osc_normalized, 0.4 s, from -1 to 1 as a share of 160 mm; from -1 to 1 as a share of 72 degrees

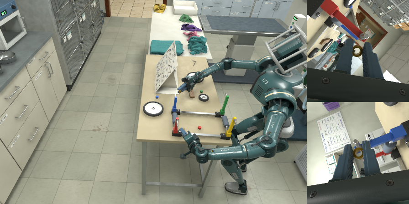R 628 85 961, 49 86 -13, -18 -4 -98, 17. L 530 455 960, 59 -78 -21, 47 12 87, 17. Base. Camera 482 1285 1882, 20 -73 -66, -95 -30 4

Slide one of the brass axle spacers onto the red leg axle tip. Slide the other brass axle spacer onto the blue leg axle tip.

[0.067, 0.024, -0.001, 0.000, 0.000, 0.000, 1.00, 0.070, 0.016, -0.002, 0.000, 0.000, 0.000, 1.00, 0.000, 0.000, 0.000]
